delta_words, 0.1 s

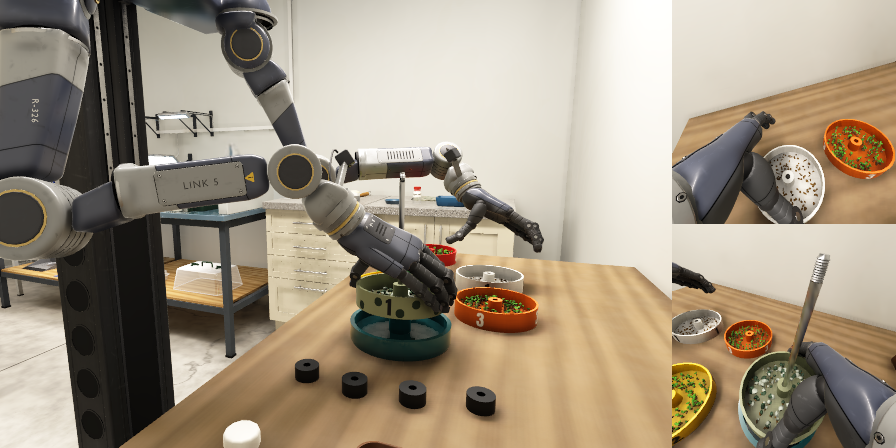R 94 193 576, 18 88 43, 92 0 -39, 96, tips 15 -24 117, 22 118 118, 4 117 119, -13 114 117, -28 107 100. L 314 187 803, -18 88 -44, -92 0 38, 96, tips 15 36 106, 21 -130 107, 4 -131 108, -12 -131 104, -31 -125 83. Base. Camera 268, 0 16 99, 100 1 0

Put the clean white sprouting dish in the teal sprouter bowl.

R up 40 tipaway 0t498503501i499488505m500495501r501497501l500500500 L right 0t500500500i500500500m500500500r500500500l500500500 B500500500
